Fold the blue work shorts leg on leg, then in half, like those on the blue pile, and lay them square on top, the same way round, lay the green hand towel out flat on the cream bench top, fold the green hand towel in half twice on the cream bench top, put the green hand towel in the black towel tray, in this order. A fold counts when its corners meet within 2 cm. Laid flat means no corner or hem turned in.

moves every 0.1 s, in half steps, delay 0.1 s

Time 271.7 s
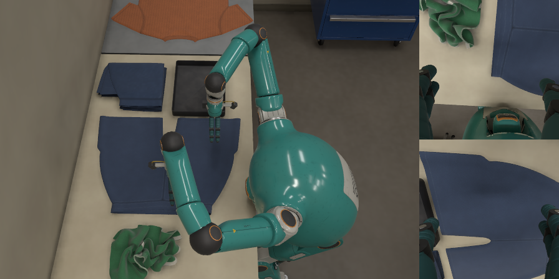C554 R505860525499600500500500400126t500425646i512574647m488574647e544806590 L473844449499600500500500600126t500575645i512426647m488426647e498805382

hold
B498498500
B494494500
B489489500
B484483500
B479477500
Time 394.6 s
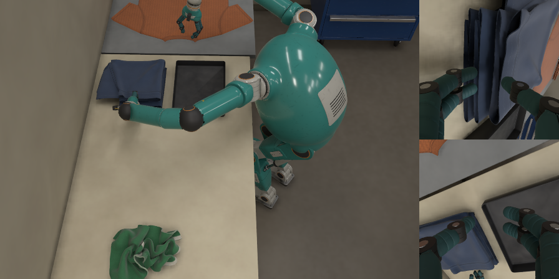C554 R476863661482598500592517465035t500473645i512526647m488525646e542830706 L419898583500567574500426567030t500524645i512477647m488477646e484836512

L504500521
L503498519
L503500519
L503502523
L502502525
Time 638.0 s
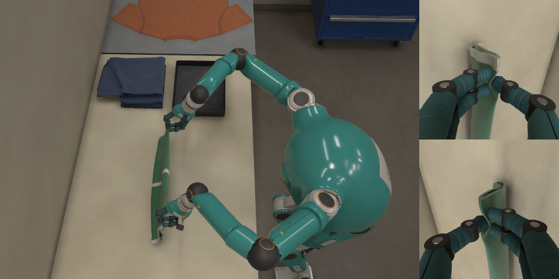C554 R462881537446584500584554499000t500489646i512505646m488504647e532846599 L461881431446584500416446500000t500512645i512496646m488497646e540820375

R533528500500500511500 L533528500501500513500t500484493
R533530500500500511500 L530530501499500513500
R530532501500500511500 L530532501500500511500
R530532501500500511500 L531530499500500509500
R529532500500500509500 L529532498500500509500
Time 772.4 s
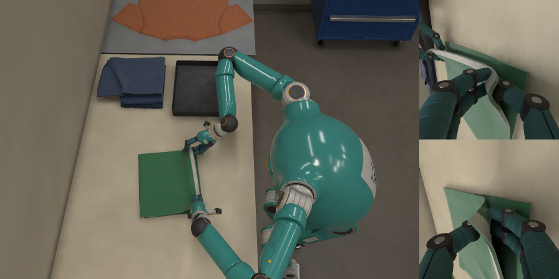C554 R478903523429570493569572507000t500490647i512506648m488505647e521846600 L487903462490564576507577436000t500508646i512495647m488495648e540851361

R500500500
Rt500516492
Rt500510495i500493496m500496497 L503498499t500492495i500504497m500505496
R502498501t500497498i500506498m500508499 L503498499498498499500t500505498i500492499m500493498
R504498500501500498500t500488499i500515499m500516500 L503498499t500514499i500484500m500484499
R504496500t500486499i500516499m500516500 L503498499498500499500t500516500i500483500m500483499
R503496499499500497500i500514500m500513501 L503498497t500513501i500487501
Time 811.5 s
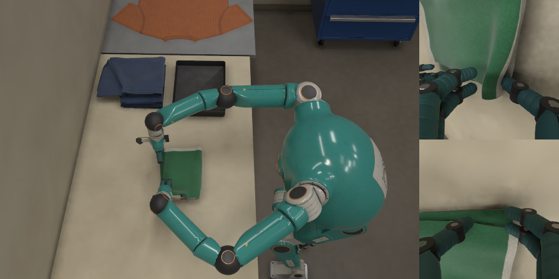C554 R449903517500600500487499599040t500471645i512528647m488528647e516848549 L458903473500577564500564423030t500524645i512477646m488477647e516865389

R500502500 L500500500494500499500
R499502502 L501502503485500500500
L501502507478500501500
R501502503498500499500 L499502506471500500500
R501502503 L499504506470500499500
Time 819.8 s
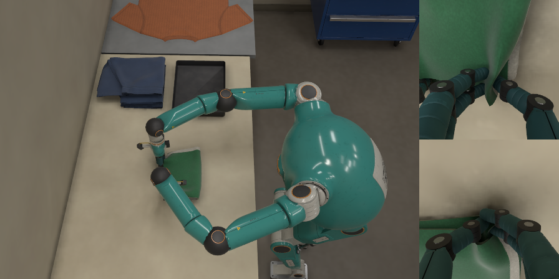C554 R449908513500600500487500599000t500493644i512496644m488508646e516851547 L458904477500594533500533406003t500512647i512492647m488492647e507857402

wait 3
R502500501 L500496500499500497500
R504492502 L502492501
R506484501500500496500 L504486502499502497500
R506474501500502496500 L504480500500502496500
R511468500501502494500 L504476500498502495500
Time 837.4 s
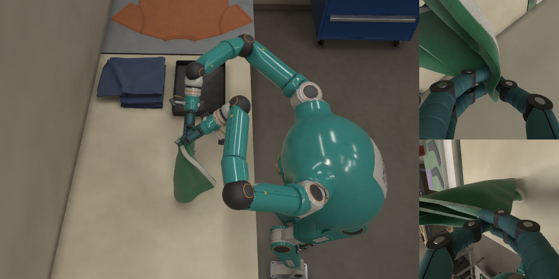C554 R480848503487566426498574567000t500493644i512496643m488507646e536829600 L478823479420558485471441425001t500511647i512494647m488493647e522801414

R491502491487504505500 L489492500488514512500
R493502492490504502500 L491494500491512509500
R496500494493502501500 L496494500494508508500
hold
hold
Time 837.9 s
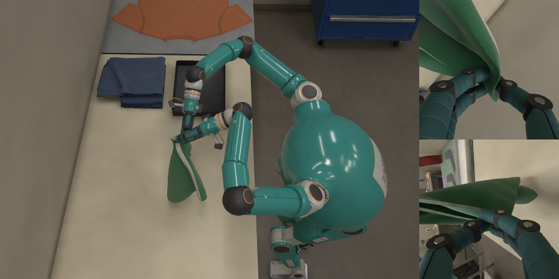C554 R478848501483557420497581558000t500493644i512496643m488507646e536832602 L476821479412547490470430435001t500511647i512493647m488493647e522803411

hold
hold
hold
L500500500498500499500
hold
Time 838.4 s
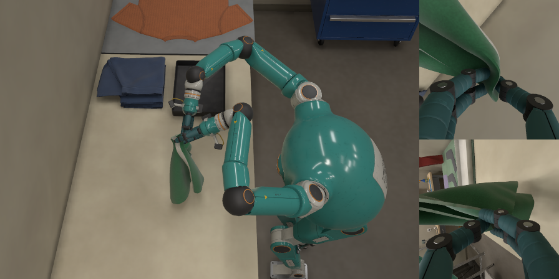C554 R478848500483557419497581558000t500493644i512496643m488507646e536833602 L476821479412547490470430435001t500511647i512494647m488493647e522803411

hold
R498500499
hold
R500500500
hold
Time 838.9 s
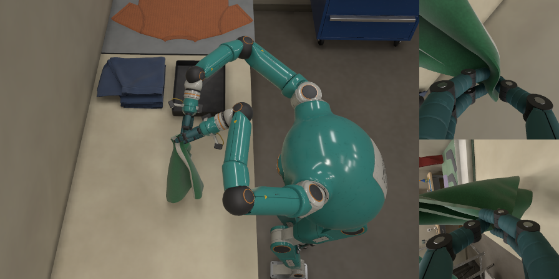C554 R478848500483557419497581558000t500493644i512496643m488507646e536833602 L476821479412547490469430436001t500511647i512493647m488493647e522803411

hold
hold
hold
hold
hold
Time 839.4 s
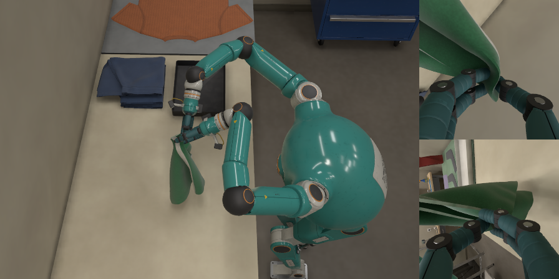C554 R478848500483557419497581558000t500493644i512496643m488507646e536833602 L476821479412547490469430436001t500511647i512493647m488493647e522803411

hold
hold
hold
hold
hold
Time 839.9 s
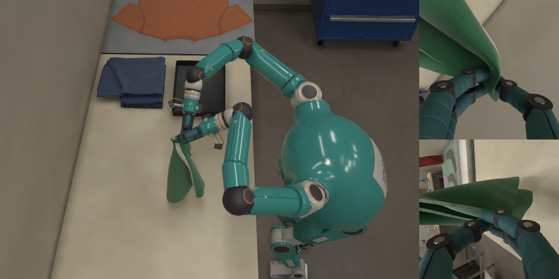C554 R478848500483557419497581558000t500493644i512496643m488507646e536833602 L476821479412547490469430436001t500511647i512493647m488493647e522803411

hold
hold
hold
hold
hold
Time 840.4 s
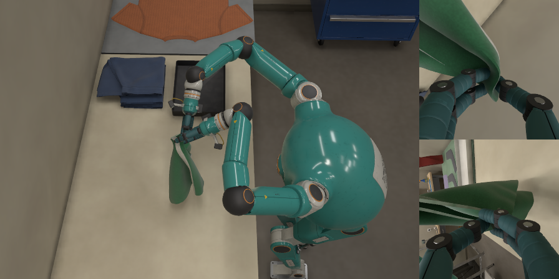C554 R478848500483557419497581558000t500493644i512496643m488507646e536833602 L476821479412547490469430436001t500511647i512493647m488493647e522803411

hold
hold
hold
hold
hold
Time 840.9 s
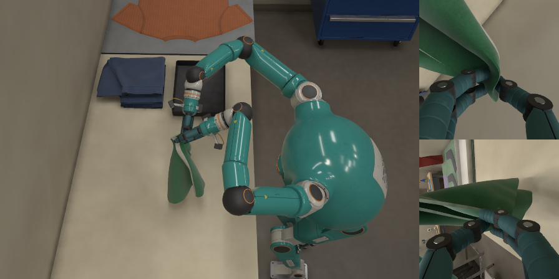C554 R478848500483557419497581558000t500493644i512496643m488507646e536833602 L476821479412547490469430436001t500511647i512493647m488493647e522803411

hold
hold
hold
hold
hold
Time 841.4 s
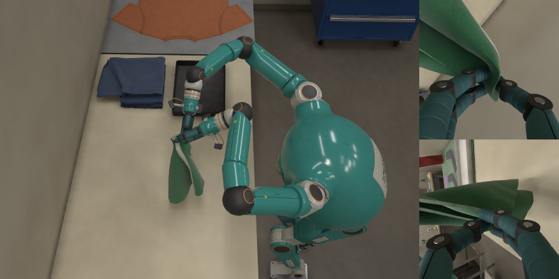C554 R478848500483557419497581558000t500493644i512496643m488507646e536833602 L476821479412547490469430436001t500511647i512493647m488493647e522803411

hold
hold
hold
hold
hold
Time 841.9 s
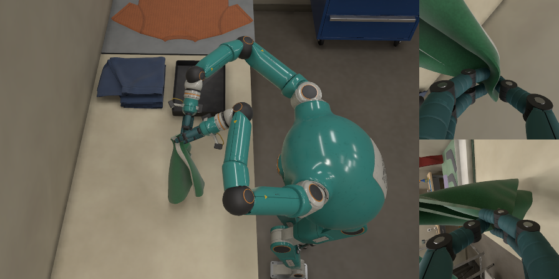C554 R478848500483557419497581558000t500493644i512496643m488507646e536833602 L476821479412547490469430436001t500511647i512493647m488493647e522803411

hold
hold
hold
hold
hold
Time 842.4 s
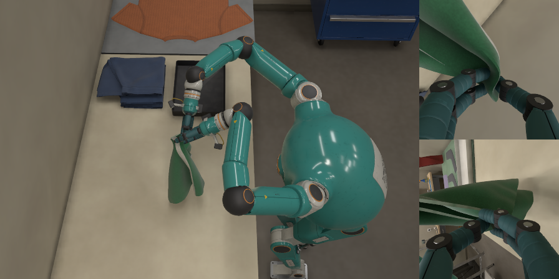C554 R478848500483557419497581558000t500493644i512496643m488507646e536833602 L476821479412547490469430436001t500511647i512493647m488493647e522803411

hold
hold
hold
hold
hold
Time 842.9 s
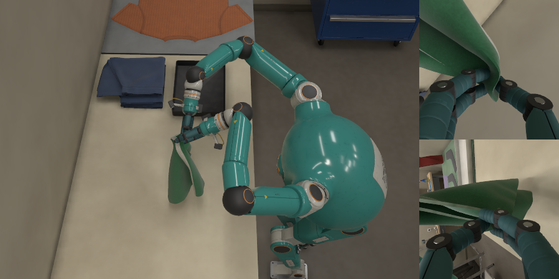C554 R478848500483557419497581558000t500493644i512496643m488507646e536833602 L476821479412547490469430436001t500511647i512493647m488493647e522803411

hold
hold
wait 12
Rt500508496i500500499m500493496
Rt500494500i500515503m500506499
Rt500479501i500530503m500519500
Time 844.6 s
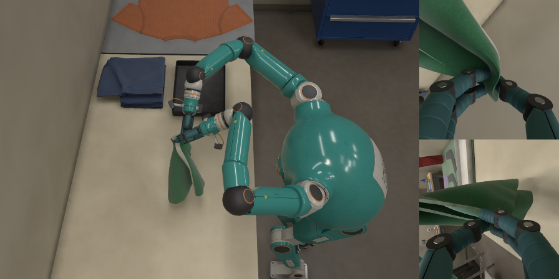C554 R478848500483557419497581558000t500493644i512496643m488508646e536833602 L476821479412547490469430436001t500511647i512493647m488493647e522803411

Rt500476502i500527503m500522501
Rt500478502i500529502m500520501
Rt500489500i500516500m500510500
Rt500496500i500508500
hold
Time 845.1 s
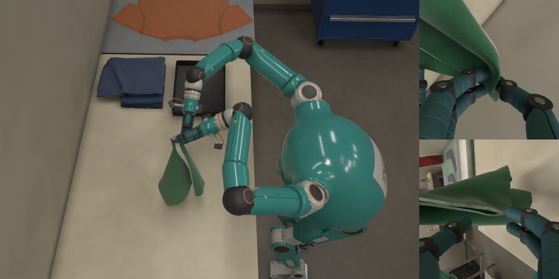C554 R478848500483557419497581558045t500468645i512530646m488530647e536833602 L476821479412547490469430436001t500511647i512493647m488493647e522803411

hold
hold
hold
hold
hold
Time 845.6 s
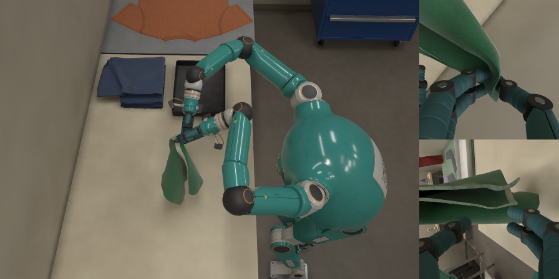C554 R478848500483557419497581558045t500468645i512531646m488531646e536833602 L476821479412547490469430436001t500511647i512493647m488493647e522803411

hold
hold
hold
hold
hold
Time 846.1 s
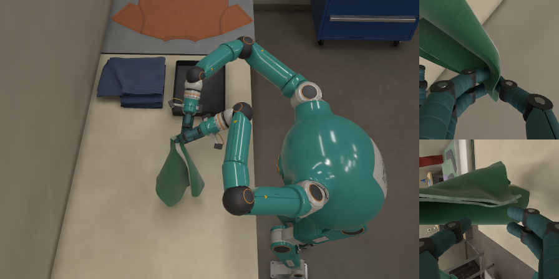C554 R478848500483557419497581558045t500468645i512531646m488531646e536833602 L476821479412547490469430436001t500511647i512493647m488493647e522803411

R500496509t500492500i500508500m500508500e506494505
R500492520t500488500i500512500m500512500e511492509
R500488529
R502488534500502496500m500507500
R502492529498506484500
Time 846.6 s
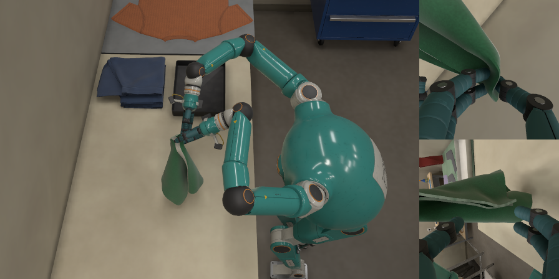C554 R478846505483557419498582558066t500458646i512541646m488541647e538832604 L476821479412547490469430436001t500511647i512493647m488493647e522803411

R501502522497510472500
R502506516495512467500
R502506514495512467500
R503508512495510467500
R502510510494510469500
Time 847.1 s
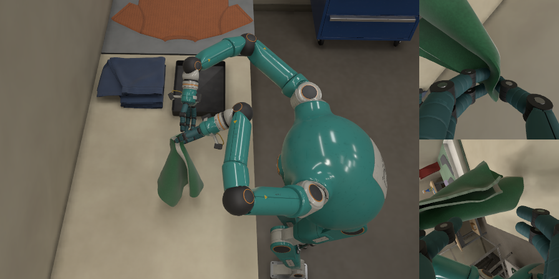C554 R479847511490557419525581554069t500456645i512542646m488542647e539832605 L476821479412547490469430436001t500511647i512494647m488493647e522803411

R501510507494512469500
R502510505497512468500
R502510505497512468500
R503508503495512467500
R503508503496514470500e500498500
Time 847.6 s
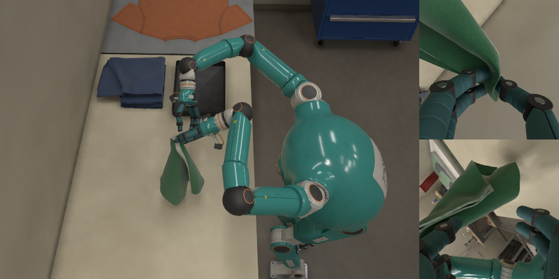C554 R479849512498555417552572547069t500456645i512542646m488542647e539834605 L476821478412547490469430436001t500511647i512493647m488493647e522803411

R501508503498518471500e504492502
R504506502498518471500e504492502
R503508503498518471500
R501508503500518471500
R501508503500518471500
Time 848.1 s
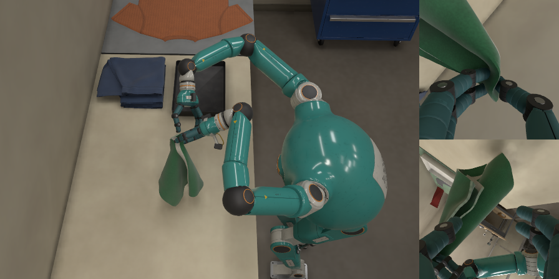C554 R480852513501553415579552533069t500456645i512542646m488542647e539833606 L476821479412547490469430436001t500511647i512493647m488493647e522803411

R504508502498518471500
R504508502498518471500
R502508501500518471500
R500508500499518473500
R502508501497518472500
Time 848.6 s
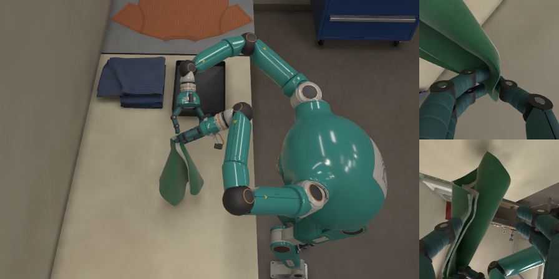C554 R480854514500552414595527517069t500456645i512542646m488542647e541832607 L476821479412547490469430436001t500511647i512493647m488493647e522803411

R501508503498518471500
R501506503499516473500
R500506500498514479500
R500506500498510484500
R502504501499506488500
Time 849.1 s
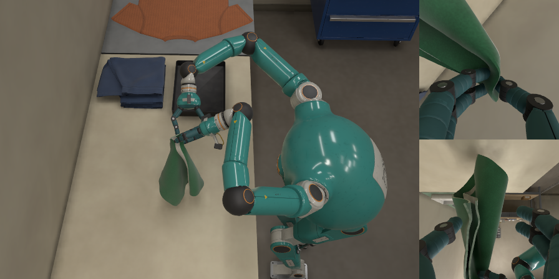C554 R481856514500550413600506503069t500456645i512542646m488542647e542832607 L476821479412547490469430436001t500511647i512493647m488493647e522803411

R500502500501504494500
R500500500
hold
hold
hold
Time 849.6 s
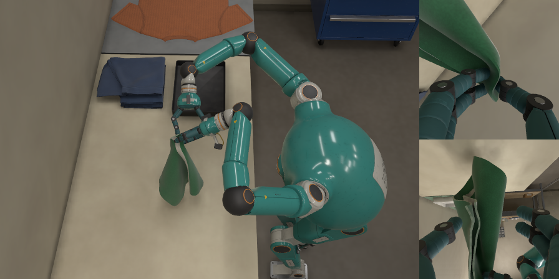C554 R481856514500550413600500500069t500456645i512542646m488542647e542832608 L476821478412547490469430436001t500511647i512493647m488493647e522803411

hold
hold
hold
hold
hold
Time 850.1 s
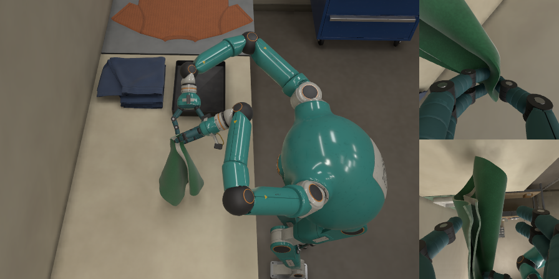C554 R481856514500550413600500500069t500456645i512542646m488542647e542832608 L476821479412547490469430436001t500511647i512493647m488493647e522803411

hold
hold
hold
hold
hold
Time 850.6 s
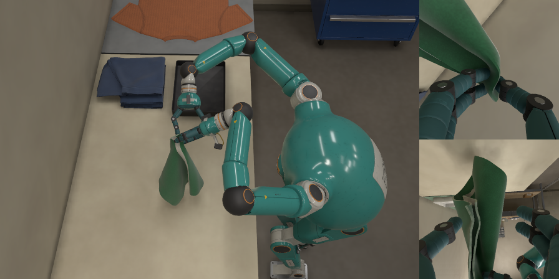C554 R481856514500550413600500500069t500456645i512542646m488542647e542832608 L476821479412547490469430436001t500511647i512493647m488493647e522803411

hold
hold
hold
hold
hold
hold
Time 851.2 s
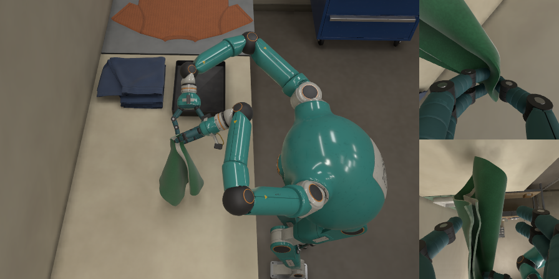C554 R481856514500550413600500500069t500456645i512542646m488542647e542832608 L476821479412547490469430436001t500511647i512493647m488493647e522803411

hold
hold
hold
hold
hold
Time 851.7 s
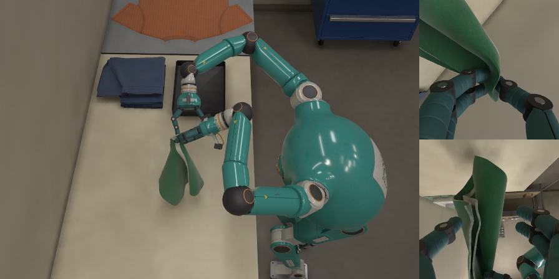C554 R481856514500550413600500500069t500456645i512542646m488542647e542832608 L476821479412547490469430436001t500511647i512493647m488493647e522803411

hold
hold
R501500498499504502500t500505500i500495500m500495500
R502500496497508501500t500508500i500493500m500493500
R502500495497514503500i500494500m500494500
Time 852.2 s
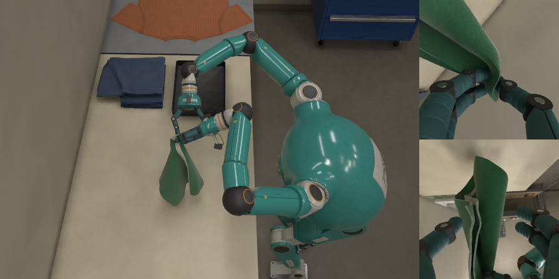C554 R481856514498550413600501498065t500458645i512541646m488541647e542831608 L476821479412547490469430436001t500511647i512493647m488493647e522803411

R501500492497520503500t500502500i500497500m500497500
R503498488496526505500t500505500i500495500m500495500
R502498486496528505500m500495500e527474512
R503500484496530505500i500495500m500495500
R502500481495530506500t500509498i500493499m500493499
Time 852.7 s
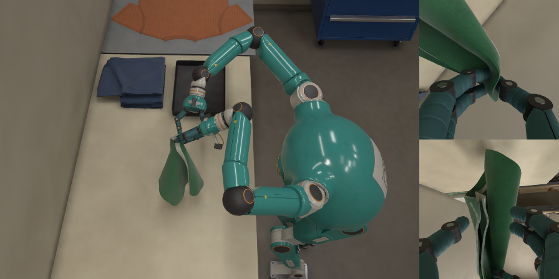C554 R481856511477546414597503476050t500466646i512533646m488533647e548828612 L476821479412547490469430436001t500511647i512493647m488493647e522803411

R500500480495530506500t500519495i500485497m500485497
R501500478496530505500t500499500i500499500m500499500
R503500475496528505500t500494502i500503501m500503501
R503500475496526505500
R497500477496522505500
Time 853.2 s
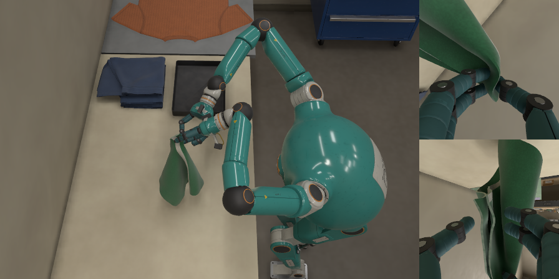C554 R481856504452540422586506450041t500470645i512528646m488528646e553814607 L476821479412547490470430436001t500511647i512493647m488493647e522803411

R489504475497518503500t500499500e496436432
R481510474499512502500e479472449
R477516472
R477516474
R479514478e472516485
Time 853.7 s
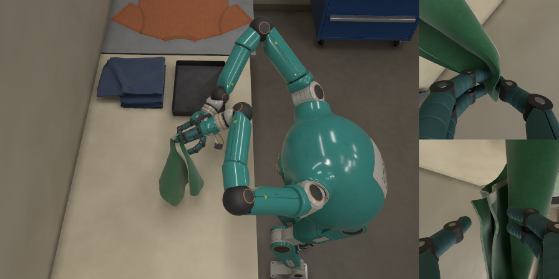C554 R476858497443537427580507441045t500468646i512530646m488530647e550800592 L476821479412547490470430436001t500511647i512493647m488493647e522803411

R486510483
R490508489
R494504493
hold
hold
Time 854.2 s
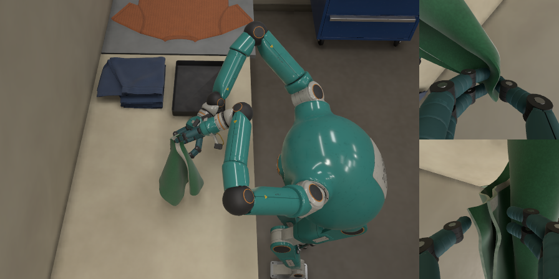C554 R473861494443537427580507441045t500468646i512530646m488530647e545802589 L476821479412547490469430436001t500511647i512493647m488493647e522803411

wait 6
R499500497499502502500t500504500i500497500m500497500
R496502494501506503500t500507498i500495499m500494499e497492483
R496504489503510503500t500503500i500497500m500497500e497482468
R494506489503514503500t500508498i500494499m500494499e498476460
R495504491502512505500t500499501i500500501m500500501
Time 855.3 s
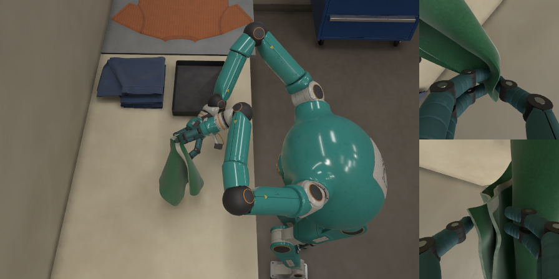C554 R472861492439537430577509437036t500473645i512527646m488527646e544800585 L476821479412547490469430436001t500511647i512493647m488493647e522803411

R496504494503508503500m500501500
hold
R501500498500502500500i500501500
hold
R500500500
